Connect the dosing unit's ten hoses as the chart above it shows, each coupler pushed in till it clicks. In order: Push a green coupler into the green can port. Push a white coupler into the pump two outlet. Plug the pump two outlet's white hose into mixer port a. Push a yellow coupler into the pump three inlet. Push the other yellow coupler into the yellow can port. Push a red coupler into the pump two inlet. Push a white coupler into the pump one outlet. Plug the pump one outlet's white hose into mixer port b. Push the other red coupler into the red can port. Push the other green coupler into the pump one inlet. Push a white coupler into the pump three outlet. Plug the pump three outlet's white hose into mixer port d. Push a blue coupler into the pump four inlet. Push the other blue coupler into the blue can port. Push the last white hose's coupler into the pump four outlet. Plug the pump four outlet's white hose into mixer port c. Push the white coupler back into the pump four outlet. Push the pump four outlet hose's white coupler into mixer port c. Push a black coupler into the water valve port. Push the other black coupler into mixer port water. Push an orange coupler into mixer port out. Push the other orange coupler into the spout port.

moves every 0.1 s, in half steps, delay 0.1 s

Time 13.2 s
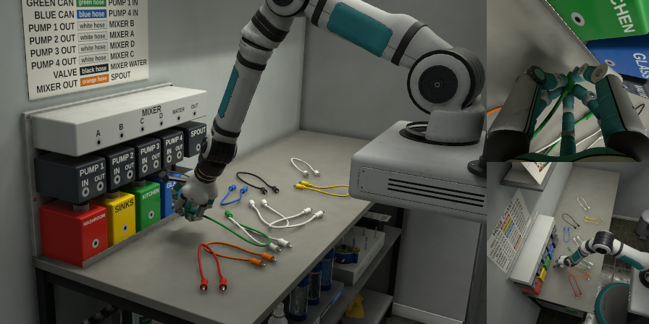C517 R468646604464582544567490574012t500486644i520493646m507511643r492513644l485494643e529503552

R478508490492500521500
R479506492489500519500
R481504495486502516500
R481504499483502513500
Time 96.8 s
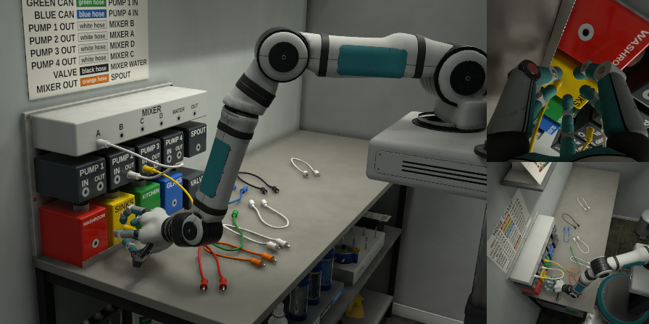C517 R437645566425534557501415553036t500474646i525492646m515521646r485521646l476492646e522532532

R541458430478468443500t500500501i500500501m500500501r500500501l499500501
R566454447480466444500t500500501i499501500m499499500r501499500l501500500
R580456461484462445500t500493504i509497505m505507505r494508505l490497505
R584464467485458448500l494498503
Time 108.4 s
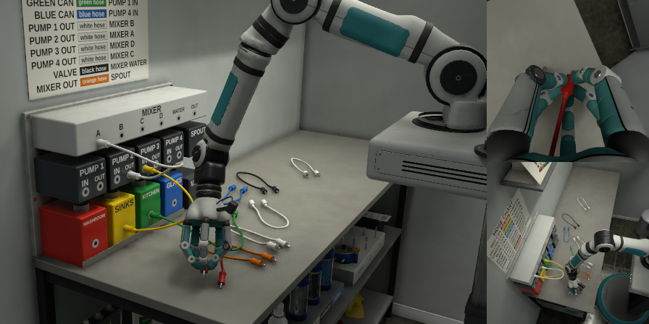C517 R485650535499585447405516528011t500485644i518495645m506512643r493511643l488494643e531506556

hold
hold
hold
hold
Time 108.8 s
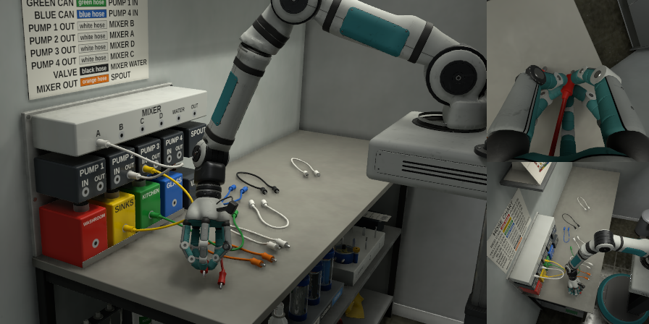C517 R485650535499585447405516528011t500485644i518495645m506512643r493511643l488494643e531506556

hold
hold
Ri481504489m493486490r508489492l512507492
hold
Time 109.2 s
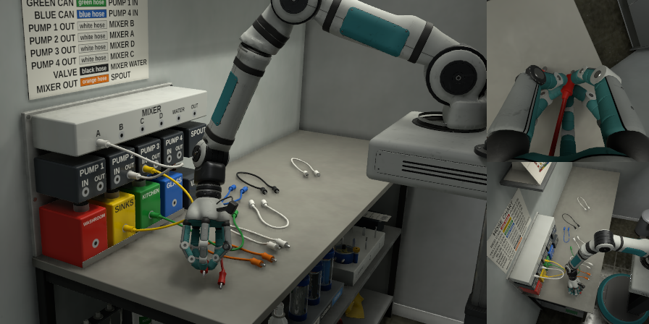C517 R485650535499585447405516528011t500485644i518495645m506512643r493511643l488494643e531506556

hold
hold
hold
R504476501508506503500
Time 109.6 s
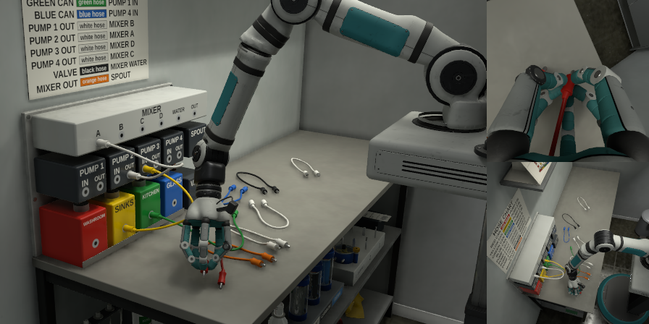C517 R485650535499585447405516528011t500485644i518495645m506512643r493511643l488494643e531506556

R504452499516514504500t500512493i477506486m491483488r510486489l516509489
R505428498523524506500t500514492i475506483m489481485r512484487l518509487
R504412495529534508500
R502404490530544511500t500516490i471507480m487479482r514482484l521510484
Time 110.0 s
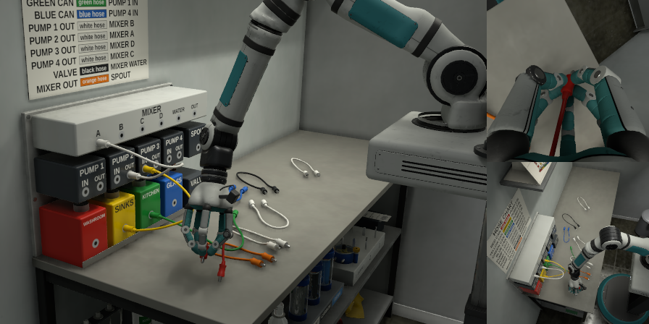C517 R484639535489591460410508543011t500485644i518495645m506511643r493510643l488494643e536494552

R493412478531546515500t500518488i469508477m486476479r515479481l524511481
R470440455533528525500t500520486i467509474m485475477r516478479l525512479
R447470440540508531500t500519487
R427492473543504535500l525511480
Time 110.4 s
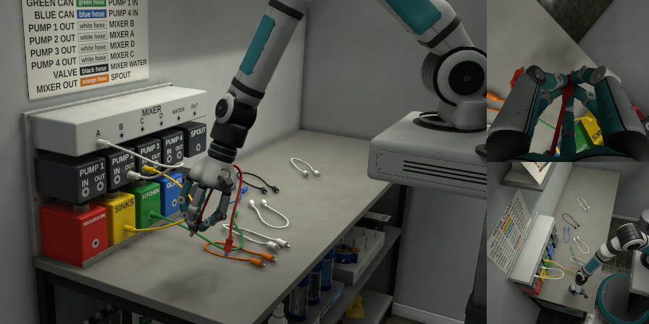C517 R479623528467594489425481564010t500486643i518496645m506511643r493510642l489494642e549476538

R414504520541512534500
R414510548530528534500
R424512557517542534500
R431510556508548535500
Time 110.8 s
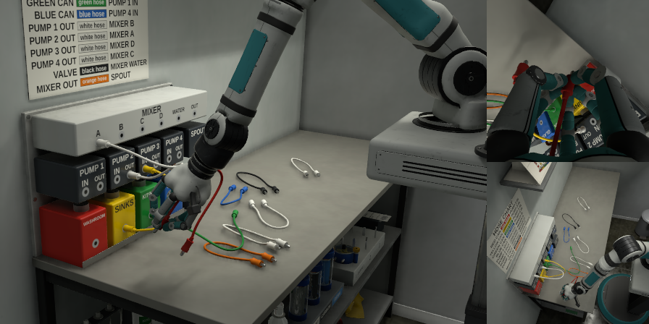C517 R460624534446582519444448565010t500486643i518496645m506511643r493510642l489494642e544481528

R440508555503550537500
R446504561506550541500
R450496573514546543500
R459486583518544545500
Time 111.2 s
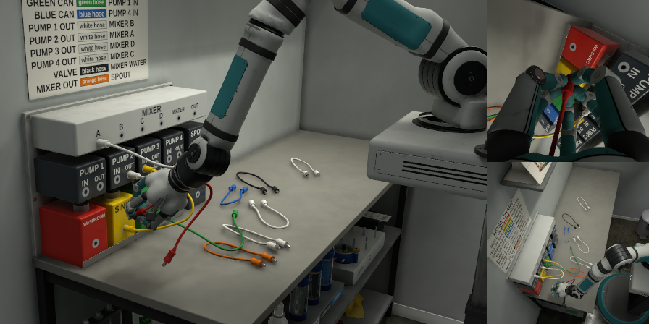C517 R446624547437563545488434575010t500486643i518496645m506511643r493510642l489494642e535493526

R472478588516542544500
R482476583515538542500
R488478572514532537500
R493484555511524528500
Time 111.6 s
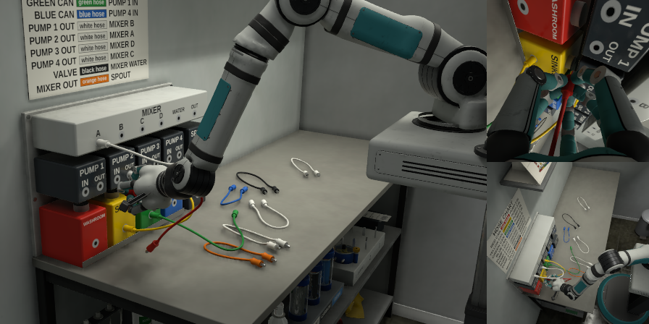C517 R440619566439536570531429564010t500486643i518496645m506511643r493510642l489494642e529505527

R496490539508516520500
R499494519505508510500
R502496507502504505500
Rt500515491i473506481m489480485r512485487l519509487
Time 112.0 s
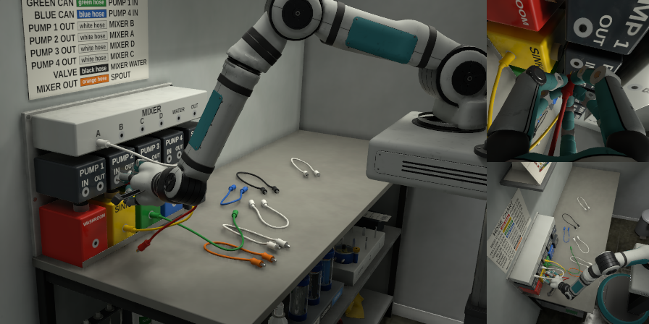C517 R439617573443525578546431556010t500486643i518496645m506511643r493510642l489494642e526512528

Rt500512492i475505483m491482487r510487489l516508489
Ri475505484
hold
hold
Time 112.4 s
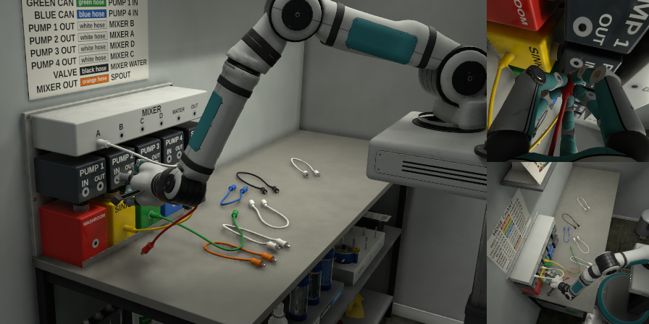C517 R439617573443525578547431556010t500485643i518495645m506511643r493510642l488494643e526513528

hold
hold
R502498501500498500500
R499498502
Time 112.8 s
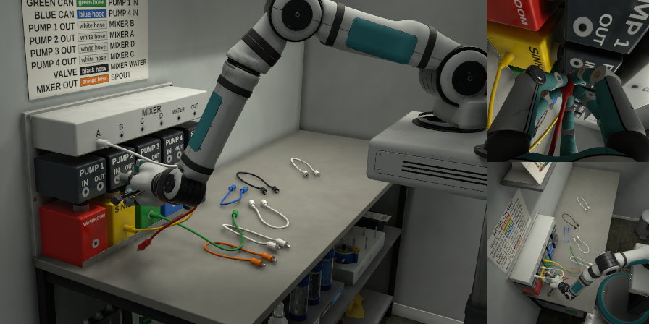C517 R439617573443525578547431556010t500485643i518495645m506511643r493510642l488494643e526513528

R498498506500498500500
R496498505500496500500
R496496505
R498496506500498500500
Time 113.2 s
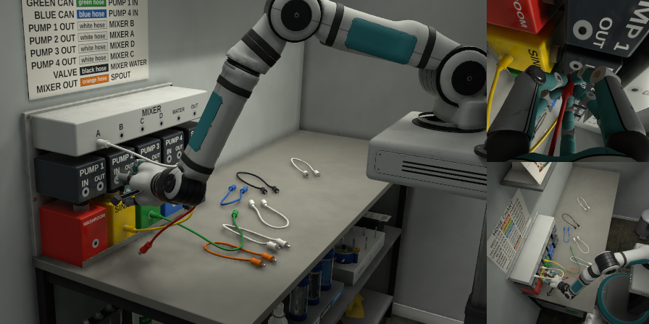C517 R438617574441525577545431557010t500485643i518495645m506511643r493510642l488494643e526513529

R496498505500496500500
R497498503
R496498505499498502500
R493498506
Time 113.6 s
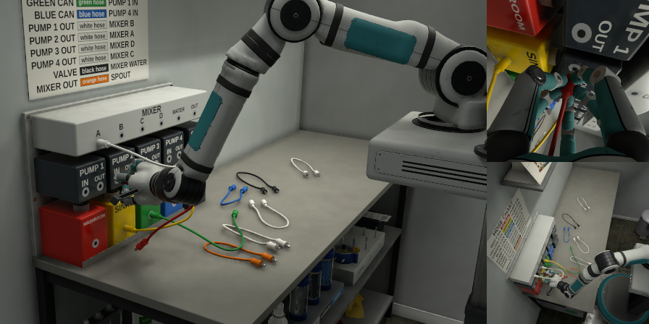C517 R436617574440525576544431558010t500485643i518495645m506511643r493510642l488494643e526513530

R493498506
R496496505
R496496505
R493498506t500513493m492483488r511488490l517506488
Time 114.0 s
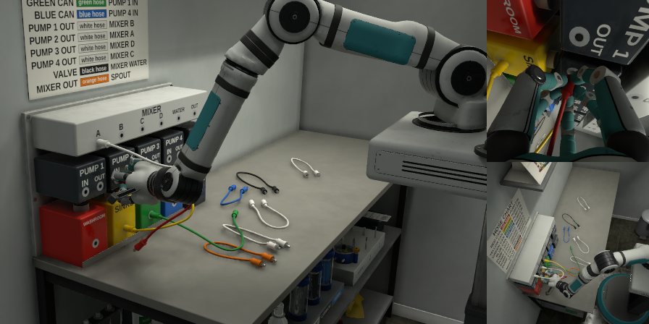C517 R434617575439524576544432558010t500485643i518496645m505511643r493509642l488495643e526514531

R493498506t500515491i473506481m490480485r513485487l521507485
R493498508t500518489i470507478m489477482r515483484l524508482
R491498507t500520487i467508474m487475479r516480481l526509479
R491498507
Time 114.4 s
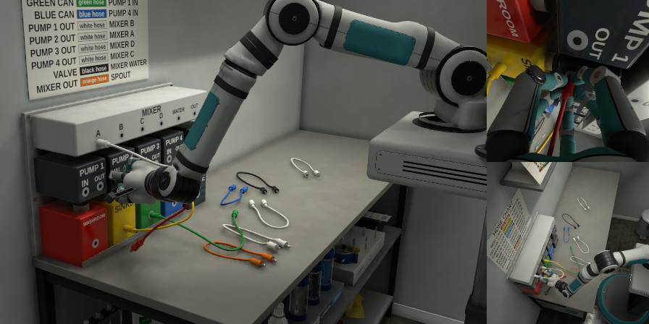C517 R433617576439524576544431558010t500486643i517496645m505511642r493509642l489495643e525515531

R488498509l526508479
R486498510r517481481
R483496511
R481496510i469508476m487476479r516479479l526510478
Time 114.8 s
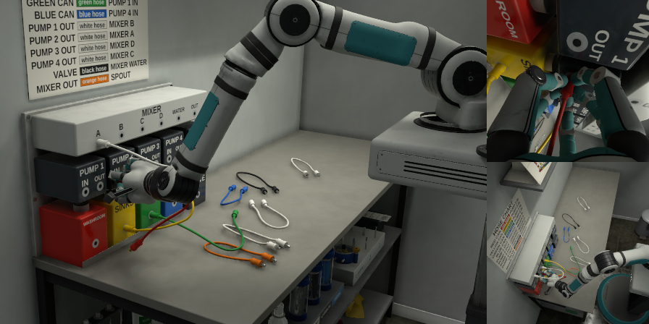C517 R433617576439524576544431558010t500486643i517497645m504512642r492509642l489495643e525515531

R481496512
hold
hold
hold
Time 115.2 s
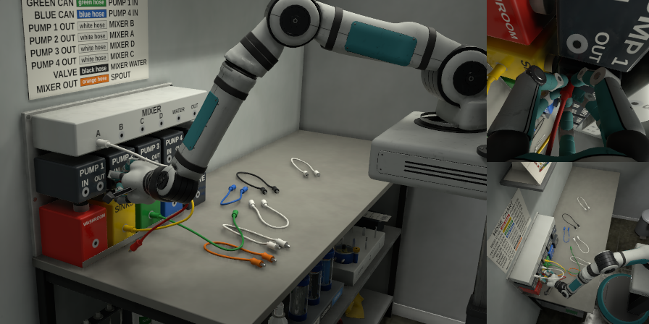C517 R432617576439525576544431558010t500486643i516498644m503512642r491509642l488495643e525516531

hold
hold
hold
R488496510500496500500
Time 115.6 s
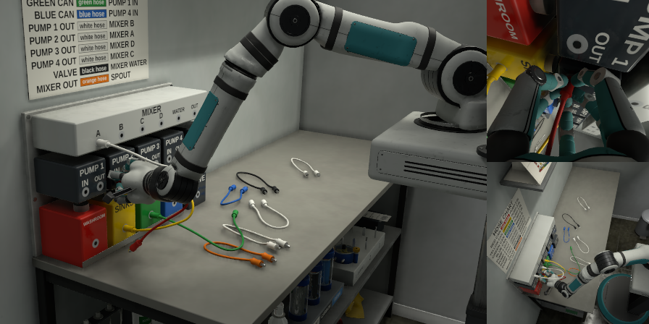C517 R432617576439525576544431558010t500486643i516498644m502512642r491508642l488495643e525516531

R492496510499490497500
R497496509499488497500
R502496507499488497500
R500496506499490497500
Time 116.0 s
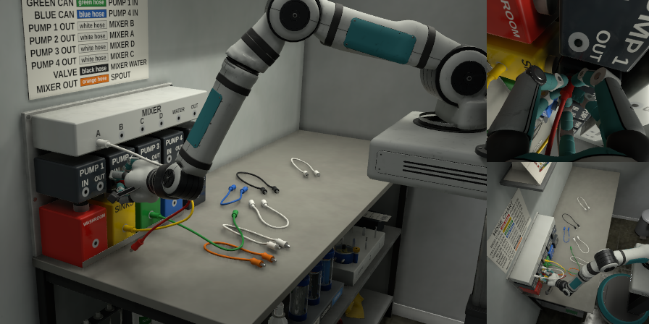C517 R432617576435526571539431561010t500486643i517499644m502513642r491508642l489494643e526513533

R495498507498496499500
R491498507
R486496508
R484496509
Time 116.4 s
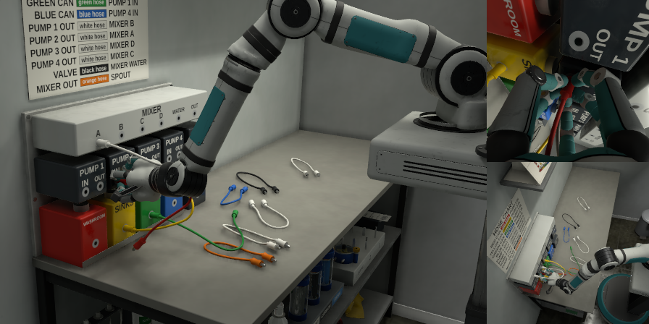C517 R432617577433527569536431562010t500486643i517499644m502513642r491508642l489494643e526512534

R486496508
R484496509
R481496510
R479496510
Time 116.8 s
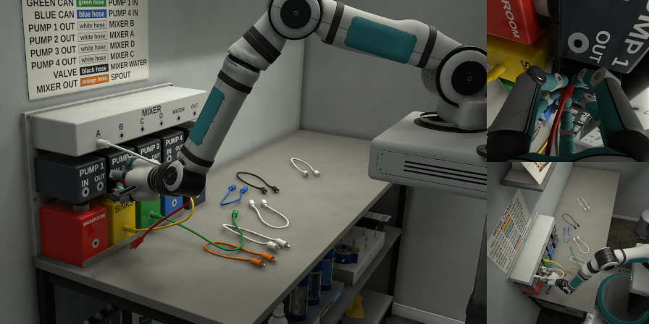C517 R432617577433527569536431562010t500486643i516499644m502513641r491508642l488494643e526512534

hold
hold
R496496505t500517489i473505480m489478483r517481482l524510481
R507498498500500500500t500508495i487502492m495489493r508491493l512505492
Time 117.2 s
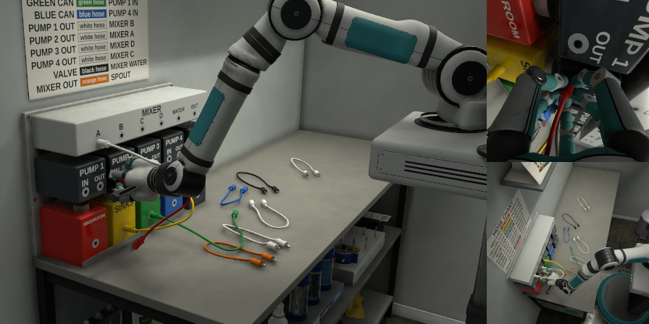C517 R432617577433527569536431562010t500487643i516499644m501513641r490508642l488494643e526513534

R510498497t500500499i499500500m499500500r500499500l500501500
Rt500499500i500500499m500501500r499500500l499500500
Ri500499500
Rt500500499i500499499m501500499r501500499l500500499
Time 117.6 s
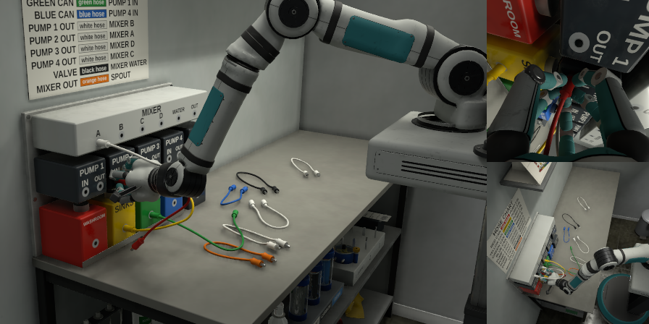C517 R432617576433527569536431562015t500484643i518499645m502515642r488510644l486494644e526512534

Rt500499499i501499499m501500499r500501499l500500499
Rt500494501i505497500m505504501r497506500l494498500
Rt500486503i511493502m512510503r493513502l486497502
Rt500488503i510493502m513509504r494513503l486497502
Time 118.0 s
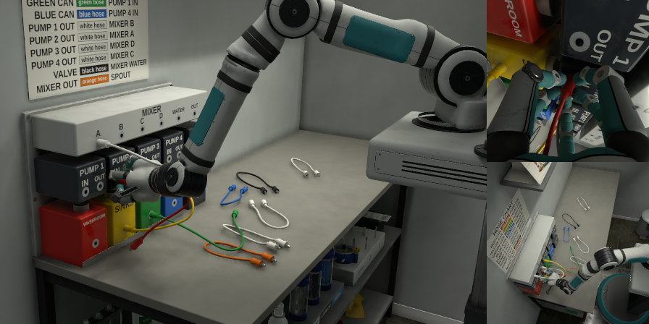C517 R432617576433527569536431562021t500480644i521497644m505517643r487513643l483493644e526512534

Rt500492502i506495502l491498502
Ri505496502m505502502
Ri506496502r499503501
Ri507496503m502500501r499503502l499500501
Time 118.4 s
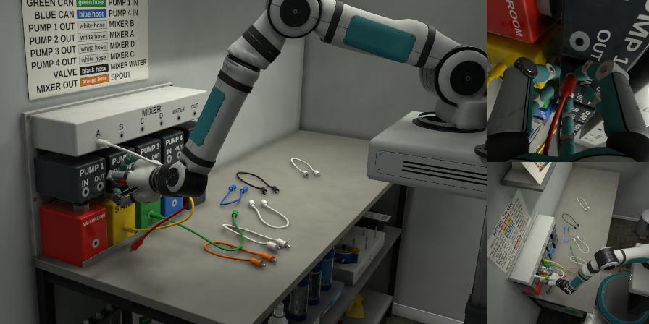C517 R433617576433527569536431562043t500470646i526493645m517525646r483523645l472490646e526512534

R503498491498496499500t500503500i501499502m499497500r501500501l502501500
R509496469493492495500t500504500i499500502m497496500r502498501l504502500
R515496442489488494500t500504500i496501500m497496500r503496500l504502500
R520496416483482494500t500503500i496501500m498497500r502496500l504502500
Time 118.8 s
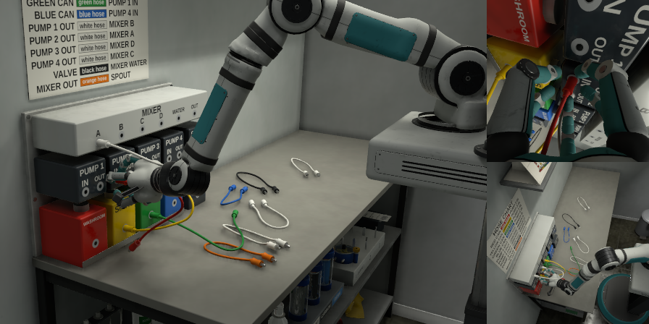C517 R433617571431531565532432566039t500473646i527492647m516522647r484523647l474491646e527509533

R532498405477478492500t500505498i491503496m495493496r505491495l508502497
R553504400475478487500t500507497i489504495m493491495r510480491l510503495
R576512419476482483500t500507497i490503495m493491495r509484492l509503495
R597522457477490477500t500497502i505498503m503504503r498503502l496499503
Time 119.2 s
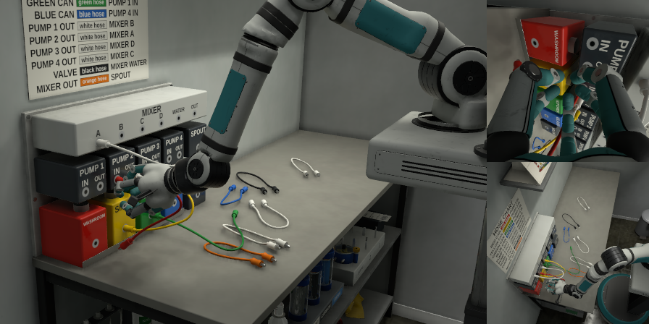C517 R442618550425545548516442580022t500479644i517495643m510514643r489515643l482494643e532499526

R610528485477496475500t500498501i503499502m502502502r498503502l497499502
R617528496477498475500t500495503i508498504m505507504r495506504l493498504
R618526509475502474500
R612520530475510474500t500498501
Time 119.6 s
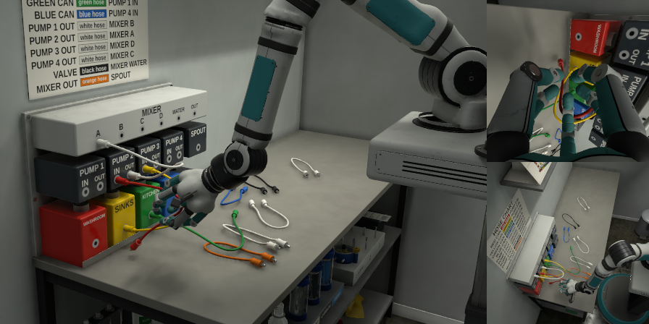C517 R466625545433566536503455589029t500477646i521493646m513517646r487518645l479493646e539488526

R603512555474520478500
R590502580472528483500
R578496596472534490500
R566492605472540494500
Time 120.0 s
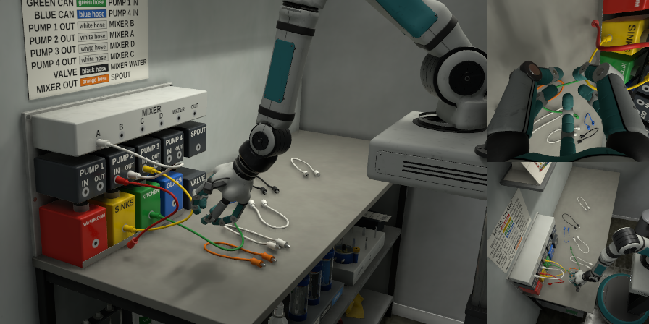C517 R487627558449581530513473595032t500475646i523493647m514520647r486519646l477493647e545479536

R559490607475542497500
R557488606477542498500
R557488606480542497500
R558488609482542498500
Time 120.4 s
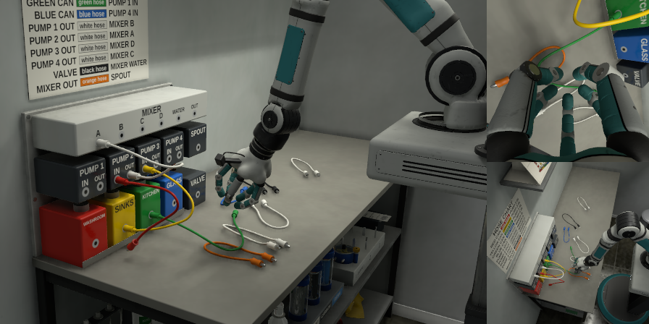C517 R500625582460587528543491590033t500476646i523493647m514520647r486519646l477493647e553474552

R558488609484540498500
R556488608488536498500
R557490606490534498500
R559492607490532498500
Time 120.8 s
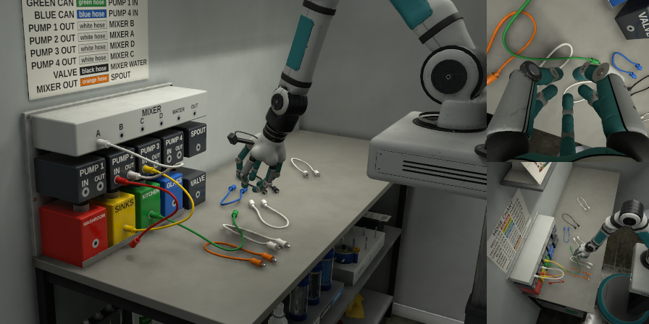C517 R513623605469591528567500575033t500475646i523493647m514520647r486519646l477493647e563472565

R548492586492524497500
R528496544496512499500
R515500516500506500500
R511500510500504500500
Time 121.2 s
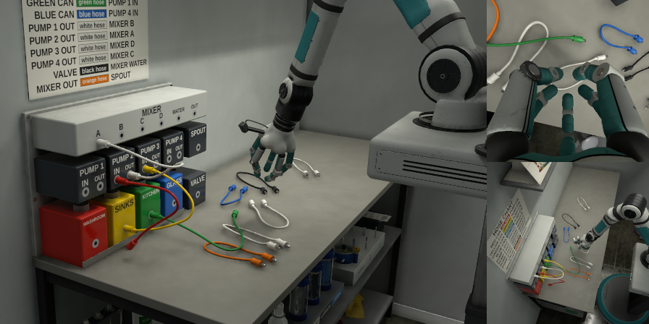C517 R521622620474593527577503564033t500475646i523493647m514520647r486519646l477493647e569471573

R510498512
R510498512500502500500
R509500512500504500500
R509500512500504500500
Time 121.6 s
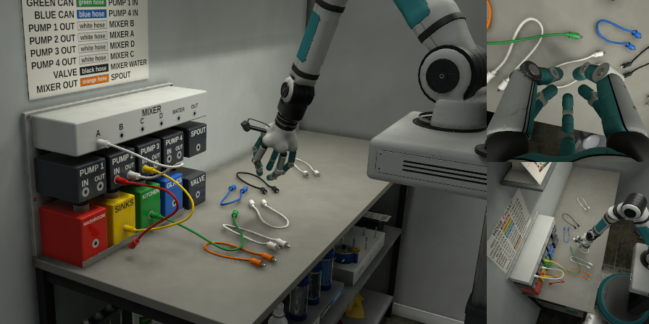C517 R523622623475593528578503562033t500475646i523493647m514520647r486519646l477493647e570471575

R510498512498504499500
R510496512
R509498512500502500500
R509498512500504500500
